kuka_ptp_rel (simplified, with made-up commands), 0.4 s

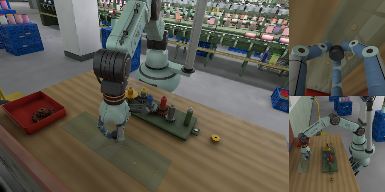R joints -19 44 63 -4 64 19, 583 203 46, 0 0 -100, 100 1 0, 20, tips 0 -19 146, 15 9 146, -16 9 146. Torso joints 227. Base. Camera 841 449 446, -72 -42 -55, -54 84 8

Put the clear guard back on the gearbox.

PTP_REL {A1 -2.78, A2 -14.46, A3 19.31, A4 -0.68, A5 -4.61, A6 3.35}
GRIP(5.5)
